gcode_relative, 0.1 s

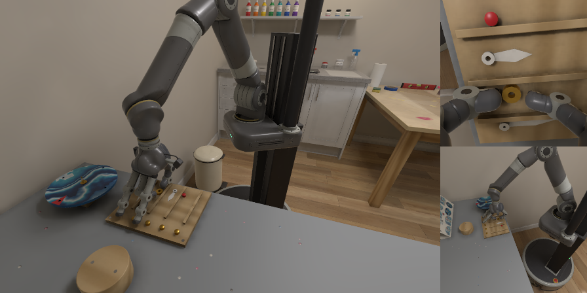R 468 303 21, 0 0 -100, 62 79 0, 26, tips 0 -26 158, 30 122 159, 0 23 160, -30 125 157. Base. Camera 387 836 486, -20 -84 -50, -98 22 1

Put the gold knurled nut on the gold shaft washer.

G91 G1 X0.0 Y0.0 Z0.0 A0.0 B0.0 C0.0 S23.3
M100 (thumb) 0.0 1.9 0.0
M100 (middle) 0.0 -2.6 0.0
